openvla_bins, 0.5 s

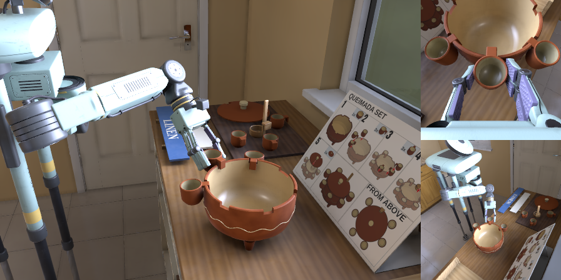R 2 46 953, 46 88 -9, -72 32 -61, 53. Base. Camera 629, 1 -88 -47

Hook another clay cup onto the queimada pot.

128 137 133 128 128 128 92 128 128 128
